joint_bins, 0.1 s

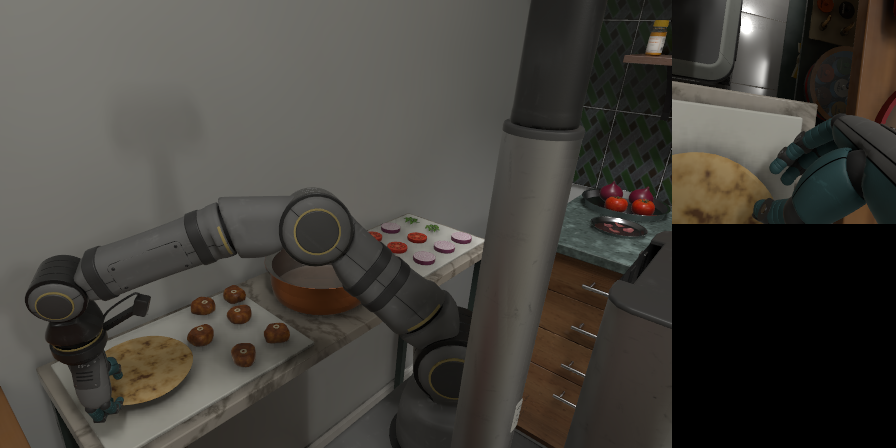R joints -35 40 21 71 -22 73 -82, 424 323 77, 55 -45 -71, -55 45 -71, 24, tips 12 21 105, 18 57 106, 3 57 105. Torso joints 469. Base. Camera -183 494 586, 63 -67 -40, -72 -70 2

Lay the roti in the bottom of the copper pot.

128 128 128 128 128 128 128 75 128 128 128 128 128 128 128 128 128 127 128 128 128
